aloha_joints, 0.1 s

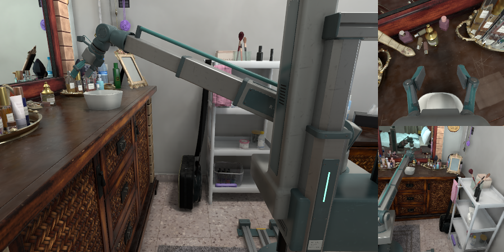R joints -72 111 213 219 2 -68 2, 354 941 594, 19 66 -73, 94 -32 -5, 72. Torso joints 358. Base. Camera -697 461 675, 96 0 -28, 0 -100 1
[-1.251, 1.930, 0.213, 0.219, 0.033, -1.181, 0.030, 0.75, 0.358, 0.000, 0.000, 0.000]

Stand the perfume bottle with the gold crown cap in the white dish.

[-1.282, 1.910, 0.241, 0.248, 0.006, -1.221, 0.013, 0.75, 0.358, 0.000, 0.000, 0.000]
